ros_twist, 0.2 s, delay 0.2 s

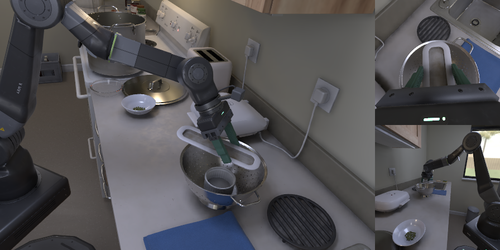R 270 -630 173, -2 -56 -83, -100 2 1, 67. Camera -299 -720 618, 78 30 -56, 40 -91 8

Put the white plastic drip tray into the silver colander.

twist: {linear: {x: 0.000, y: -0.006, z: -0.051}, angular: {x: 0.19, y: 0.02, z: 0.00}}
gripper: {position: 0.053}
